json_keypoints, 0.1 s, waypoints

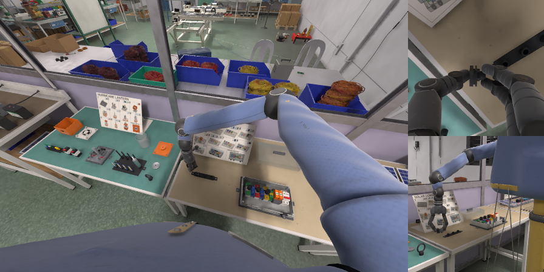R 542 226 58, 0 0 -100, -62 -78 0, 20, tips 0 -22 175, 15 20 177, -15 21 178. Base. Camera 133 19 905, 62 16 -77, 24 -97 0
{"arm": {"points": [541.4, 226.4, 177.5, 554.1, 241.8, 57.6, 529.5, 210.7, 57.5], "thumb": [0.0, -21.8, 175.3], "index": [15.2, 19.7, 177.4], "middle": [-15.2, 20.9, 177.5]}, "base": [0.0, 0.0, 0.000]}

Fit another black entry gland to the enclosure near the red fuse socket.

{"arm": {"points": [510.9, 127.3, 190.7, 519.2, 134.9, 70.5, 500.5, 117.9, 70.8], "thumb": [0.0, -13.3, 172.4], "index": [15.2, 12.4, 175.2], "middle": [-15.2, 12.2, 174.6]}, "base": [0.0, 0.1, 0.001]}
